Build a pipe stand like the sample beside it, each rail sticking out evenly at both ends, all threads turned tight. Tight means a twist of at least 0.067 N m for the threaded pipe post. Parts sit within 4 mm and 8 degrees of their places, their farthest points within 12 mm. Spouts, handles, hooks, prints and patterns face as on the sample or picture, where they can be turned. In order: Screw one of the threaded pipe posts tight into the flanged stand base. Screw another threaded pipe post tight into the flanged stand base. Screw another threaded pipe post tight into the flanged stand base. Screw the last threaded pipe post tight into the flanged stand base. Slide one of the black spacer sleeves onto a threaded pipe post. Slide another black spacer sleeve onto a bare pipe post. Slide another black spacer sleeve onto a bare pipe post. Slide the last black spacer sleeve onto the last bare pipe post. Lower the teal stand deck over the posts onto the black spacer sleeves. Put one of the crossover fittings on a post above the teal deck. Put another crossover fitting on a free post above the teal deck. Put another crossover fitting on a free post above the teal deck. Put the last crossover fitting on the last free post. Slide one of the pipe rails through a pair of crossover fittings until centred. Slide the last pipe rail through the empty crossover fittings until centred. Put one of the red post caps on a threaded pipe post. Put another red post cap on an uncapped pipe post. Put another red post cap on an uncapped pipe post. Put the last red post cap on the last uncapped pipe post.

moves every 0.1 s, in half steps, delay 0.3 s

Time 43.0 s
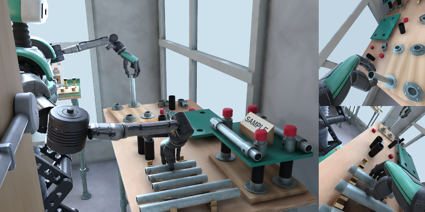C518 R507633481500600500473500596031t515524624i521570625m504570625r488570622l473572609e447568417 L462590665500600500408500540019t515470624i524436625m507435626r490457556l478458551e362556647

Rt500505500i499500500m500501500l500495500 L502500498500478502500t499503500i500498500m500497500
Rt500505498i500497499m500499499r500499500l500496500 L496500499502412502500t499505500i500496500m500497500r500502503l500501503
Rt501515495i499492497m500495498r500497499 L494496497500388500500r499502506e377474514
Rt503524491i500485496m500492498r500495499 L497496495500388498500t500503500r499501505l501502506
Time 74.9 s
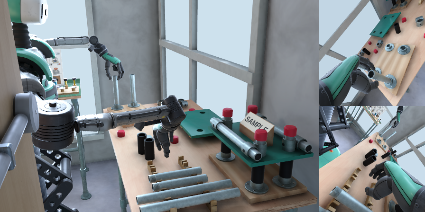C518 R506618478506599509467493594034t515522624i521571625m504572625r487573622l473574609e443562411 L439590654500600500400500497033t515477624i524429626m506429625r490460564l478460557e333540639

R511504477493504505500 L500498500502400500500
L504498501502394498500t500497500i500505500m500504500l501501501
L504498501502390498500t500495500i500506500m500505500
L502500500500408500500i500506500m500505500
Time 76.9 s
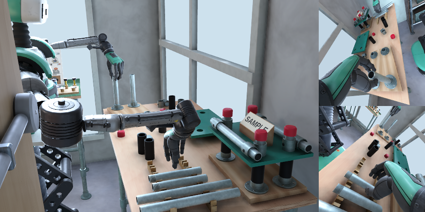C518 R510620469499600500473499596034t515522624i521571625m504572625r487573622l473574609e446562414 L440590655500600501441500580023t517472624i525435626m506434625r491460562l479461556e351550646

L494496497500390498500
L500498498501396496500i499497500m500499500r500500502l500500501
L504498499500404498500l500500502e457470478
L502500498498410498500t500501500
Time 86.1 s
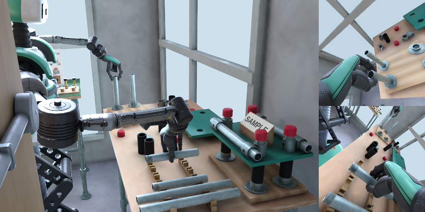C518 R508618477508600503472499596017t516530624i522563625m504563626r487564621l474561609e444562412 L439591654499600499411499455018t515469624i524436625m506436625r491460559l479460554e334534639

R472470581512496473500e497490495 L500500502500596500500t501490497i500505499m500505498
R471466589512496471500 L500500502500604500500t500499500i501500500m501500500r500501500l500500501
R468464594513496469500t499526490m500491495r500497499l499499500 L500500500498612500500t500501500i500499500m501499500
R467466598515494468500 L502500500498614500500t500501500i500498500m500498500
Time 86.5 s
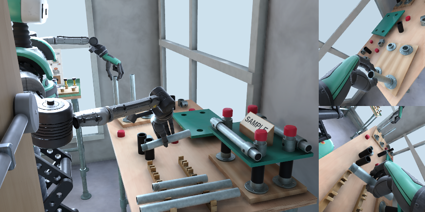C518 R503611496528595513468497595017t516530624i522563625m504563626r487564621l474561609e441560410 L439591654500600500404500526019t516470624i524436625m506436625r490459557l478459552e337540641

R467470598515494468500 L500500500500564500500t500501500i499498500m500498500
R467476598513494468500 L500500500502476500500t500502500i500497500m500497500
R465480598513494468500 L496500497502412502500t499503499m500496500
R464484598515494468500 L492498497500390500500
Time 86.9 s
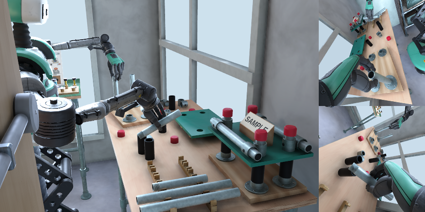C518 R498605514546586521465496594017t516530624i522563625m504562625r487564621l473560609e442561411 L440591655501600499442502581023t516473624i524434625m506434625r490460558l478459553e350549646

R466490596515496468500 L494498497500390498500t500502500r500500501e428450467
R471494591513496469500 L500498498500400498500i500499500r500500503l501502503
R474496583512496471500 L502498498500406498500t500501501r500501504l501501504
R476496579512496473500t498525490i498485494m501491496l501499500 L500500498502412500500i500499500r500499505
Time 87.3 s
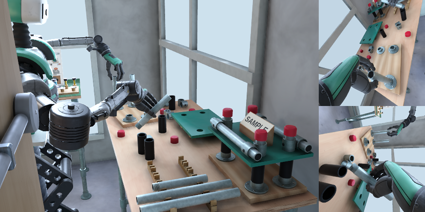C518 R492601536564571531460496592017t516530624i522563625m504562625r487563621l473560609e449566418 L439591655500600500406500535029t515475623i524431625m506430625r490460558l478459553e340543643

R477496577510496475500 L501498496502414500500r500499504l500500503
R476496581510496473500e512556568 L501500496500410500500r500499503
R473496589513496469500e507562578 L500500500500400498500i500499500r500500502l500500502
R472498597513496468500 L502498502500392498500t500495500i500503500m500504500r500500502l500500502
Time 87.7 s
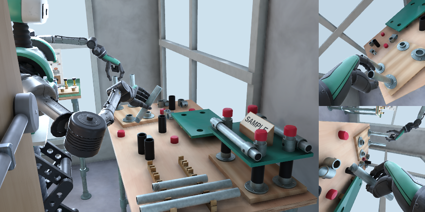C518 R487600554575554538457496590017t516531624i521563625m504562625r487563621l473560609e454577429 L439591654500600500405500468031t515476624i524430625m506430625r490460562l479460557e332534638

R471498601513496468500 L502498502502388500500i500504500
R473496603513496468500 L502498500502420500500t500495500m500505500
R471498603513496466500 L500502500500504500500t500496500i500504500m500504500
R470498595511496467500 L496502499500578502500t500498499i499500500m500501500
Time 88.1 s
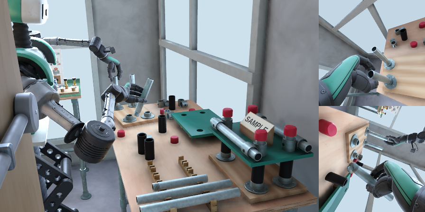C518 R480597576584530545453498588017t516531624i520563625m504562625r487563621l473560609e455593450 L440591654501600500460500409026t515473624i524432625m506433625r490460566l478461559e344542644

R473498577510496473500 L492498497500606502500t501487496i499505499m500505498r500500498l501500498e425426461
R482498556507496481500t497524491i500484495l499499500 L494498497498606500500t501477492i498509497m500509496r500500497e442452465
R494502529504498488500 L498498502498598498500t502475491i499513496m499514494l501500497
R501502510501500496500 L500498502498592498500t501477492r500500497
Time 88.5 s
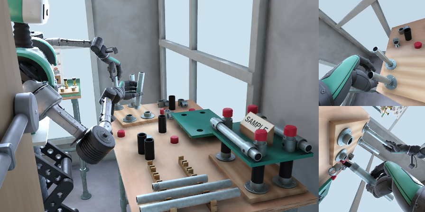C518 R475595596587506550450500587017t516531624i520563625m504562625r487563621l473560609e449603468 L440592654499600500432500426021t516471624i523434625m506434625r490460566l478461559e338536640

L500496502498588498500i498514496m499515494r500500497l501500497
L502496502498588498500t501476491i498513496m500514494
L500498502500590498500t501481494i499509497m500510496
Rt496525491l501498499 L500498502500598498500t500493498i500503499m500503499r500500501l500500501
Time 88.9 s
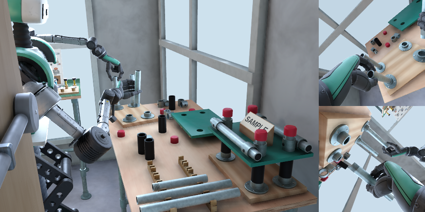C518 R474596600587501550450501587017t516531624i520563625m504562625r487563621l472559609e447605472 L439592654499600500403499478018t516469624i524436625m505435625r490460562l479461557e333533637

L502498500498606500500t500501500i500499500m500499500
L502498500498612500500i500499500m500499500
L502498500498600500500t500501500i500498500m500498500l500500501
Rr501498500l500499500 L500498500500522500500t500502500i500498500m500497500
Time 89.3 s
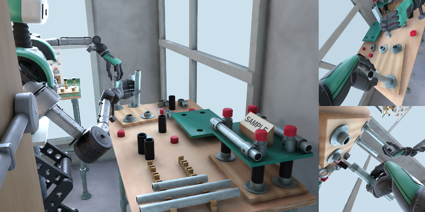C518 R474596600586501550450501586017t516531624i520563625m504562625r487563621l473559609e447605472 L439592655500600500410500545020t517470624i524435625m506435625r490460561l479461555e338541641

L498498498500438502500t499503500i500497500m500497500
L494498497500396502500i500498500
L495498495500390500500e420442466
R498498498 L498498498500396498500t499502500m500499500r500500502l500500501
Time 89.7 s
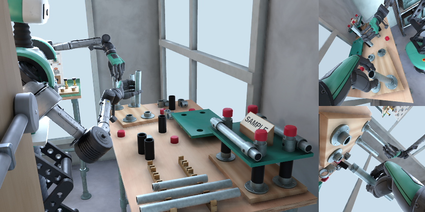C518 R475596601586502550450501586017t515530624i520563625m504562625r488564622l473559609e447605472 L440592655500600500427500568026t517473624i524432625m506432625r490460562l479461556e346547645

L502498498500406498500t499502500i500499500l500500502
L502498498500412500500t499502500r500500502
L501500496500416500500r500500502l500500502
L499500496500416500500
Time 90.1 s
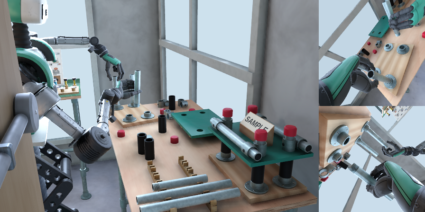C518 R474596600586501550450501586017t515530624i520563625m504562625r488564622l473559609e447605472 L439591655500600499400500500030t516475624i524431625m506430625r490460563l479461557e334536639

L501498496502410500500r500500502
L502498500502402500500
L502498502502396498500t500496500i500504500m501505500
L502500502502390498500
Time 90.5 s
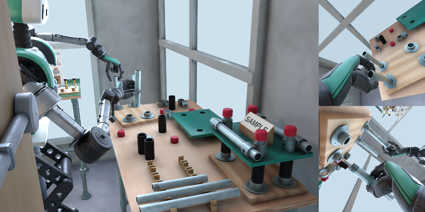C518 R474596600587501550450501586017t515530624i520563625m504562625r488564622l473559609e447605472 L439592654499600499414499449031t515476624i524430625m506430625r490460565l478461559e334530637

L500500500500410500500t500496500i500504500m500505500
L498500498500452502500t500496500i500504500m500504500
L496500497t500499500i500501500m500501500
Lt501492498i499503499m500504498r500500499l500500499
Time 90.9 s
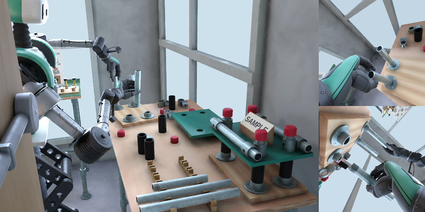C518 R474596600587502550450501586017t515530624i520563625m504562625r488564622l473559609e447605472 L440591654501600500477500403024t515473624i524434625m507434626r490460566l478461559e349547646

Lt501484495i499506498m499508496r500500497l501500497
Lt501482494i498509497m499510495
L498500500500508500500t501480493i498511497m499512495r500500497
L500500500500546500500m500511496r500500497l501500498
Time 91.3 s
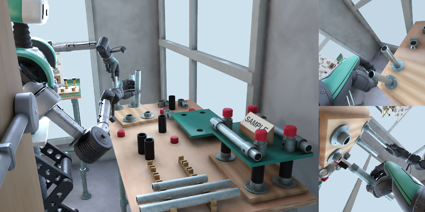C518 R474596600586501550450501586017t515530624i520563625m504562625r488564622l473559609e447605472 L440591654500600500483500401021t516471624i524435625m507435625r490460566l478461559e351550646

L498500500498588500500t501479493i499511497m500511496l500500498e424390465
L496500497498604500500t502476491i499511496m500512495r500500497l500500498
L496500497498604500500t502475491i499512496r500500497l500500498
Rt496525490r500497499l501498500 L498500500498598500500t502476491l500499498
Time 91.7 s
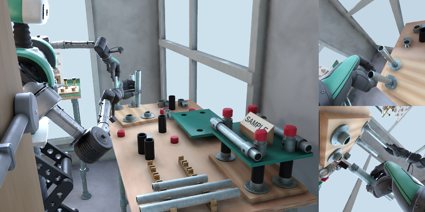C518 R474596600586501550450501586017t515530624i520563625m504562625r488564622l473559609e447605472 L440592654499600500453500412019t515470624i523436625m506436625r491460562l479461555e343538643

L500498500498590498500i498513496m500514494r500499497l500499498
L500498500499586496500
L498498502498584498500t502477492i498511497m500512495l500499498e500542512
L500498500500586498500t502478492r499499499
